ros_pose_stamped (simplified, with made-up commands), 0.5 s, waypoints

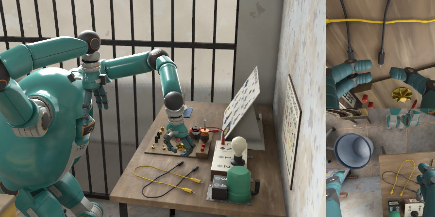R 297 -224 307, 0 0 -100, 0 100 0, 126, tips 0 -75 146, 12 74 147, -12 74 147. L 536 20 52, 8 10 -99, -91 41 -3, 26, tips 0 23 129, 12 -21 130, -12 -21 130. Base. Camera 777 -1304 778, -21 91 -37, 98 22 -1
right_pose: {position: {x: 0.2970, y: -0.2240, z: 0.3072}, orientation: {x: 0.000, y: 1.000, z: 0.000, w: 0.000}}
right_gripper: {position: 0.1261}
right_thumb: {thumb_x: 0.0000, thumb_y: -0.0749, thumb_z: 0.1456}
right_index: {index_x: 0.0115, index_y: 0.0736, index_z: 0.1467}
right_middle: {middle_x: -0.0115, middle_y: 0.0736, middle_z: 0.1467}
left_pose: {position: {x: 0.5362, y: 0.0198, z: 0.0517}, orientation: {x: -0.542, y: 0.838, z: 0.020, w: 0.061}}
left_gripper: {position: 0.0264}
left_thumb: {thumb_x: 0.0000, thumb_y: 0.0227, thumb_z: 0.1290}
left_index: {index_x: 0.0115, index_y: -0.0209, index_z: 0.1303}
left_middle: {middle_x: -0.0115, middle_y: -0.0207, middle_z: 0.1303}
base: {forward: 0.0000, left: 0.0000, turn_left: 0.000}

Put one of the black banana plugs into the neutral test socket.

right_pose: {position: {x: 0.2970, y: -0.2241, z: 0.3074}, orientation: {x: 0.000, y: 1.000, z: 0.000, w: 0.001}}
left_pose: {position: {x: 0.5361, y: 0.0196, z: 0.0456}, orientation: {x: -0.533, y: 0.844, z: 0.019, w: 0.054}}
left_gripper: {position: 0.0261}
left_thumb: {thumb_x: 0.0000, thumb_y: 0.0225, thumb_z: 0.1296}
left_index: {index_x: 0.0115, index_y: -0.0215, index_z: 0.1302}
left_middle: {middle_x: -0.0115, middle_y: -0.0213, middle_z: 0.1304}
base: {forward: -0.0001, left: 0.0001, turn_left: 0.000}
